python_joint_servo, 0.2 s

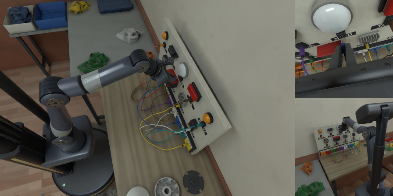R joints -3 22 51 -1 61 3, 659 30 319, 71 2 -70, 2 -100 -1, 12. Torso joints 356. Base. Camera 394 -395 925, 17 49 -86, 96 -27 4
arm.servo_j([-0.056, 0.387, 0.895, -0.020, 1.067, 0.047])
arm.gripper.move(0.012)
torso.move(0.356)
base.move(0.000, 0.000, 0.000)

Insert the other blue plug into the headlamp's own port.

arm.servo_j([-0.056, 0.409, 0.894, -0.020, 1.044, 0.048])
arm.gripper.move(0.000)
